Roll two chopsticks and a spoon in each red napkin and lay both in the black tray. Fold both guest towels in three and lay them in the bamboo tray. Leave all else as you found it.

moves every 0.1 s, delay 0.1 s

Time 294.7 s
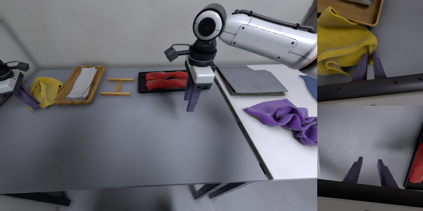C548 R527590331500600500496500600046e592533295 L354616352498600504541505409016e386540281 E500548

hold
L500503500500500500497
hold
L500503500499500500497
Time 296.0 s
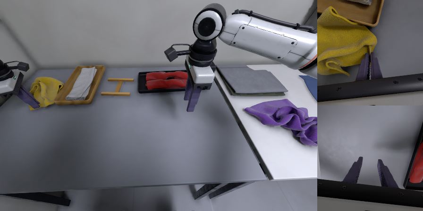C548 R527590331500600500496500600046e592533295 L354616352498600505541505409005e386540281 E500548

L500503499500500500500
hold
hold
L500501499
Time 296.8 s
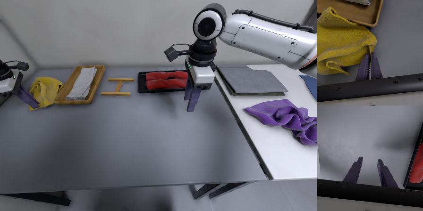C548 R527590331500600500496500600046e592533295 L354614351498600504541505409005e383538278 E500548

L503479487501502500500
L504475480501503500500
L505472475501505500500
L505471473501506500500
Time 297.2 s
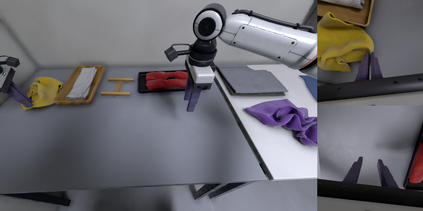C548 R527590331500600500496500600046e592533295 L356604344497600506538507408005e372533264 E500548

L506470472501506500500
L509468473502505500500
L511466474502505500500
L513465477503505500500
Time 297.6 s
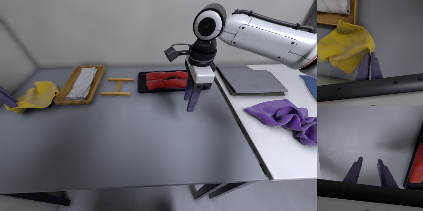C548 R527590331500600500496500600046e592533295 L359591332497599510530510405005e365531249 E500548

L516464479504505501500
L518462479504505501500
L519462480504504500500
L519462481504504500500
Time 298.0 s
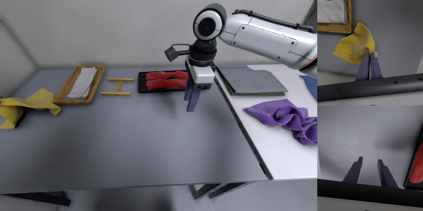C548 R527590331500600500496500600046e592533295 L365576324495599516524517404005e363531241 E500548

L520462482504505500500
L523463486504505500500
L526465490504504500500
L530466495504504501500
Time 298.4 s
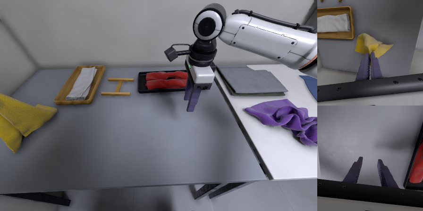C548 R527590331500600500496500600046e592533295 L374560316496597524518524405005e362530236 E500548

L533466498504505500500e504485511
L535467501503505500500
L535467501504504500500
L535469501504504500500
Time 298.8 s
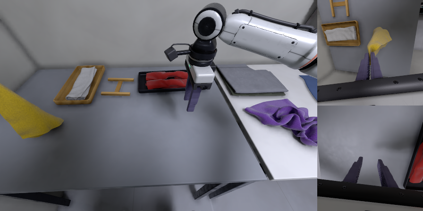C548 R527590331500600500496500600046e592533295 L388545314496595530511530405005e364524240 E500548

L535469502504504500500
L535471503504504500500
L534475504503504500500
L534482505502503500500
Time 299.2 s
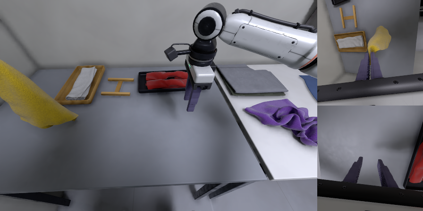C548 R527590331500600500496500600046e592533295 L405530315498593536505536407005e369514250 E500548

L533487507502501500500e511482513
L533491508502500499500e512479509
L533493509502500499500e512481509
L533495509502501500500e514484513
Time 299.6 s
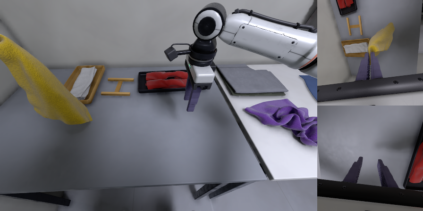C548 R527590331500600500496500600046e592533295 L420524318498592539504539408005e374506256 E500548

L532495509502501500500e515486515
L532494509e516486515
L532494509502500499500
L530495508
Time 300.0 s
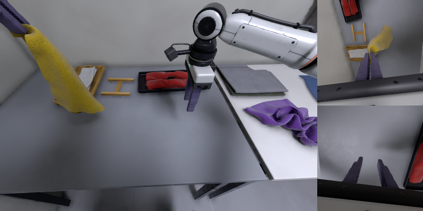C548 R527590331500600500496500600046e592533295 L435522322498591541503541409005e382499263 E500548

L525496507
L518497505501500500500
L511498503
L505499502
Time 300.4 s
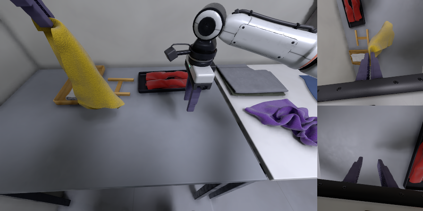C548 R527590331500600500496500600046e592533295 L444520325498591542503542409005e387496267 E500548

hold
hold
hold
hold
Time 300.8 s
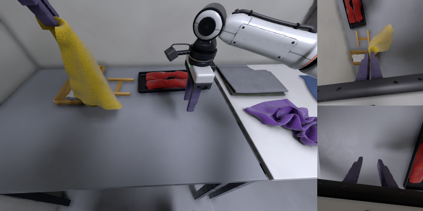C548 R527590331500600500496500600046e592533295 L445520325498591542504542409005e388496267 E500548

hold
hold
hold
hold
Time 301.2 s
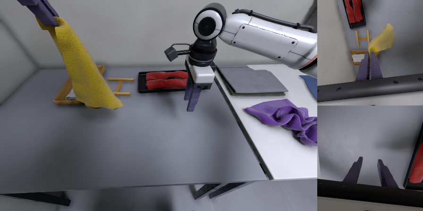C548 R527590331500600500496500600046e592533295 L445520325498591542503542409005e388496267 E500548

hold
hold
hold
hold
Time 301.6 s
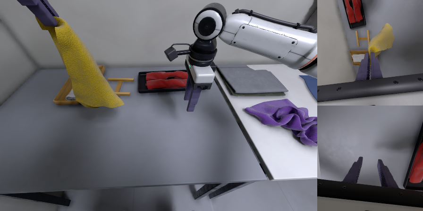C548 R527590331500600500496500600046e592533295 L445520325498591542503542409005e388496267 E500548

hold
hold
hold
hold
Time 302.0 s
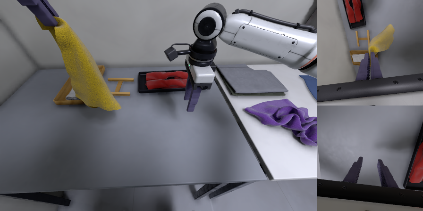C548 R527590331500600500496500600046e592533295 L445520325498591542503542409005e388496267 E500548

hold
hold
hold
hold
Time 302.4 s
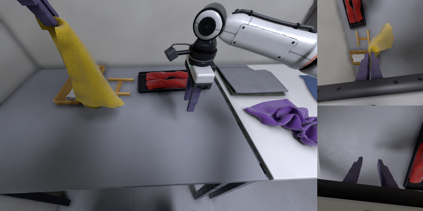C548 R527590331500600500496500600046e592533295 L445520325498591542503542409005e388496267 E500548

hold
hold
hold
hold
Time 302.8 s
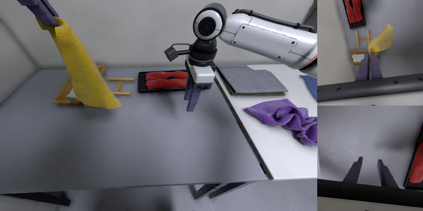C548 R527590331500600500496500600046e592533295 L445520325498591542503542409005e388496267 E500548

hold
hold
hold
hold
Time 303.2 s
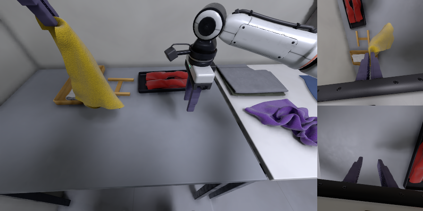C548 R527590331500600500496500600046e592533295 L445520325498591542503542409005e388496267 E500548

hold
hold
hold
hold
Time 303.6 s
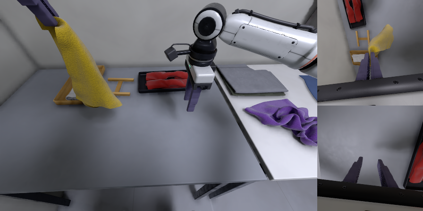C548 R527590331500600500496500600046e592533295 L445520325498591542503542409005e388496267 E500548

hold
hold
hold
hold
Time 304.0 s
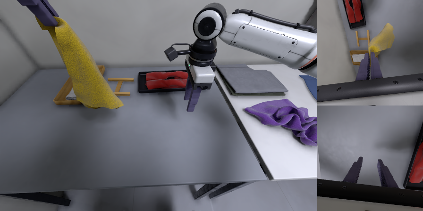C548 R527590331500600500496500600046e592533295 L445520325498591542503542409005e388496267 E500548

hold
hold
hold
hold
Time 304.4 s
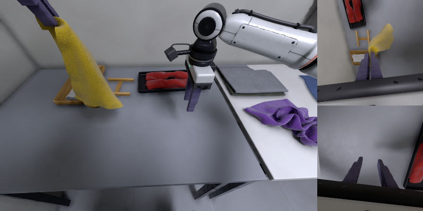C548 R527590331500600500496500600046e592533295 L445520325498591542503542409005e388496267 E500548

hold
hold
hold
hold
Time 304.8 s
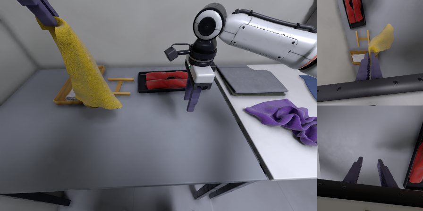C548 R527590331500600500496500600046e592533295 L445520325498591542503542409005e388496267 E500548

hold
hold
hold
hold
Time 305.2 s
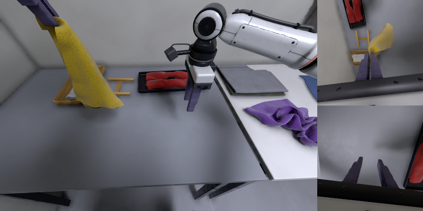C548 R527590331500600500496500600046e592533295 L445520325498591542503542409005e388496267 E500548

hold
hold
hold
hold
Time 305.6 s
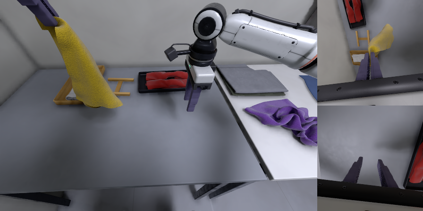C548 R527590331500600500496500600046e592533295 L445520325498591542503542409005e388496267 E500548

hold
hold
hold
hold
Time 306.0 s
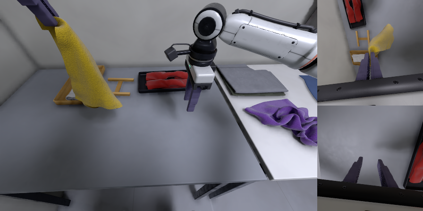C548 R527590331500600500496500600046e592533295 L445520325498591542503542409005e388496267 E500548

hold
hold
hold
hold
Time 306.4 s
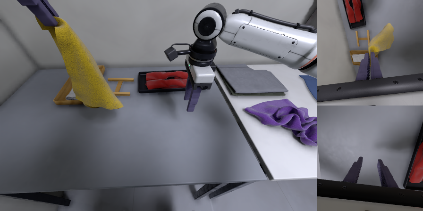C548 R527590331500600500496500600046e592533295 L445520325498591542503542409005e388496267 E500548

hold
hold
hold
hold
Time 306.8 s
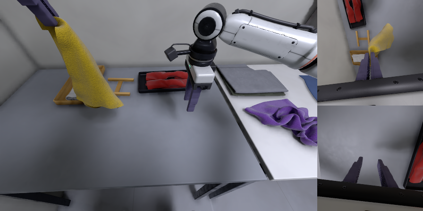C548 R527590331500600500496500600046e592533295 L445520325498591542503542409005e388496267 E500548

hold
hold
hold
hold
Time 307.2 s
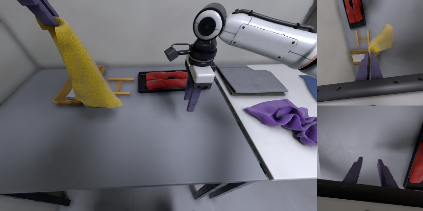C548 R527590331500600500496500600046e592533295 L445520325498591542503542409005e388496267 E500548

R499500500500501500500 L500500500500499499500
R499499499500502501500 L501500500500497498500
R498498499500502502500 L501501501500493497500
R497497499501503504500 L502502502499490496500
R496496499501504505500 L503502503498487495500
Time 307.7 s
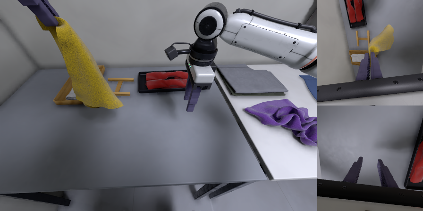C548 R527589331498600500498500600046e593533295 L445520325499591542510542410005e388496267 E500548

R496495500501504505500 L504502503498486494500
R496495500500504505500 L504502503499485494500e505495501
R495495499500504505500 L504502503498485494500e505495501
R495495499501504505500 L504502503498485494500e505496502
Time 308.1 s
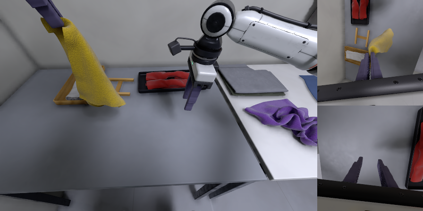C548 R525587330491600501505499600046e595534293 L447521327498592539532538413005e390494269 E500548

R496496499501505505500 L503502503498485494500
R496496499500505505500 L503502503499485494500
R495495499500504505500 L504502503499485493500
R495495499501504505500 L504502504498485493500
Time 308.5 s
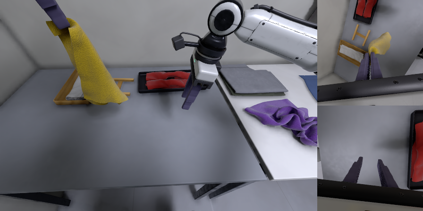C548 R523585330484599503512499599046e598535292 L448522328497593536554531422005e392493270 E500548

R496495499501505505500 L504502503498485494500
R496495500501505505500 L504502503498485494500
R496495500501504505500 L504502503498485494500
R495495500500504505500 L504503503498485494500
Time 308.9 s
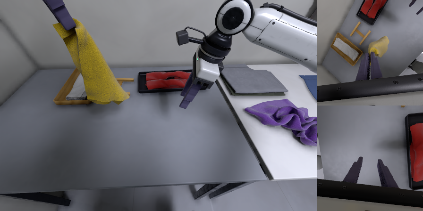C548 R521583330477597506519498598046e601535290 L450523330499594533573523436005e394493271 E500548

R495495499500504505500 L504503504499485494500
R496495499501504505500 L504502504499485493500e503497500
R496495499501505505500 L504502503498485493500
R494495499501505505500 L504501502498485494500
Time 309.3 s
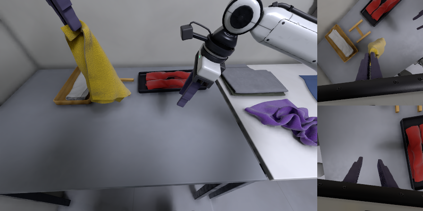C548 R519580329469595509526499597046e604537288 L452525331501595530590512457005e396492272 E500548

R493495500501504505494 L504502503498484494500
R492495500502505506500 L504502504498484495500
R490495499503505506500 L504503504498484495500
R488495498503505506500 L504503503498484496500
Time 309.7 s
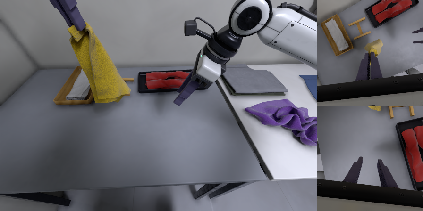C548 R515578329462591514534499594040e606538287 L454525333502596527598504480005e398492274 E500548

R487495499503505507500 L503503503498484496500
R487496499504505507500 L504503503498484496500
R486496499504505507500 L504503503498484496500e506496501
R486495498503505507500 L504503503498484496500e506496500
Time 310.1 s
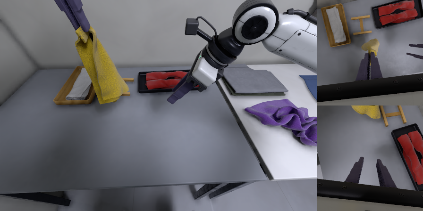C548 R510576329456587521540498592040e607539286 L455527334502597525600498502005e400491275 E500548

R487495498503505506500 L503503503498484496500e505498502
R487495499504505506500 L504503503498485496500
R486495499504505507500 L504503503498484496500
R487495499504505507500 L504503504498484496500
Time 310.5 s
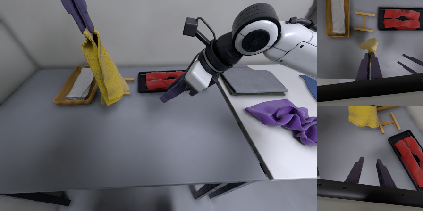C548 R504574328449581530547497588040e607540286 L457528335502598522596492526005e402490276 E500548

R487495499504505507500e501501499 L504503504498484496500
R487495498504505507500 L504503503498484496500
R487495498504505507500 L504503503498484496500
R487495498503505507500 L504503503498484496500
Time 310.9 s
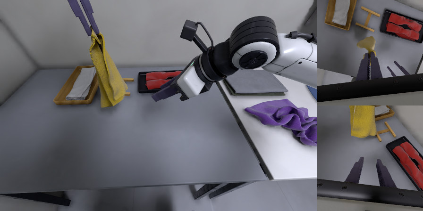C548 R498572327444572540555497583040e607542286 L459530337503598519585488552005e405490278 E500548

R487495499503505506500 L504503503498484496500e504498500
R487495499504505506500 L503502503498484496500e505497500
R488495499504505506500 L504502503498484496500
R489496499503505506500 L504503504498486496500
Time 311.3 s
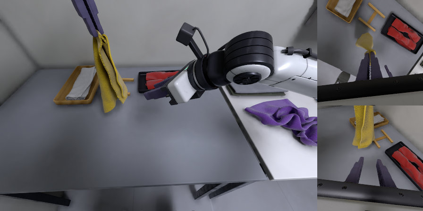C548 R492569327440564548562499578040e604545287 L461531338504599516569485571005e407489278 E500548

R490496499503505505500 L503503503498488496500
R493497499503503504500 L502501502499491497500
R496498499 L501500501500494499500
R499499500500501501500 L501500500
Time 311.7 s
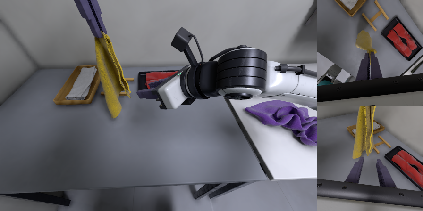C548 R488568326439558554566500575040e602547288 L462532340507599515556484581005e408490279 E500548

hold
hold
hold
hold
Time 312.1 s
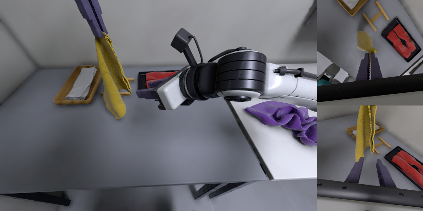C548 R488568326439558555567500574040e602548289 L462532340506599515554484582005e408490279 E500548

hold
hold
hold
hold
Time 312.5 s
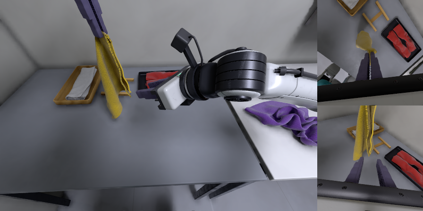C548 R488568326439558555567500574040e602548289 L462532340506599515554484582005e408490279 E500548

hold
hold
hold
hold
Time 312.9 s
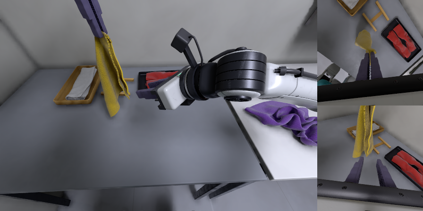C548 R488568326439558555567500574040e602548289 L462532340506599515554484582005e408490279 E500548

hold
hold
hold
hold
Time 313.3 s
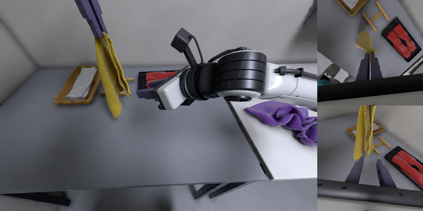C548 R488568326439558555567500574040e602548289 L462532340506599515554484582005e408490279 E500548

hold
hold
hold
hold
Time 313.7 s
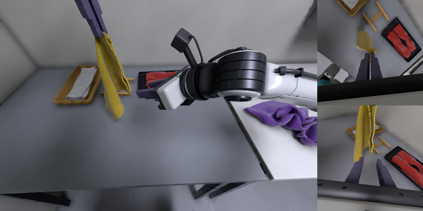C548 R488568326439558555567500574040e602548289 L462532340506599515554484582005e408490279 E500548

hold
hold
hold
hold
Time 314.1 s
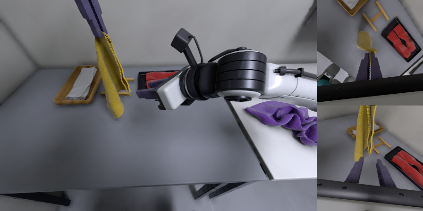C548 R488568326439558555567500574040e602548289 L462532340506599515554484582005e408490279 E500548

hold
hold
hold
hold
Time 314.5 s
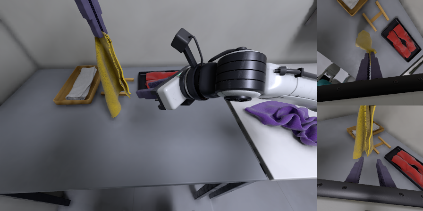C548 R488568326439558555567500574040e602548289 L462532340506599515554484582005e408490279 E500548

hold
R499501501501501501486
R499503502502502501500
R498507503503504502500
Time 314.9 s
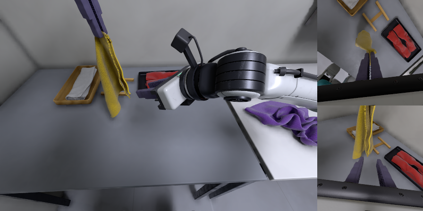C548 R488568327439557556568500573040e601549289 L462532340506599515554484582005e408490279 E500548

R497509504504506503500
R496510504505508503500
R496511505506509504500
R496512505506509504500
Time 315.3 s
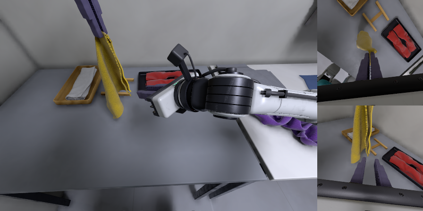C548 R486572328443550565575499566026e597556289 L462532340506599515554484582005e408490279 E500548

R497512506506510504500
R497511506506510504500
R497511505506509504500
R497512505506509505500e484520497
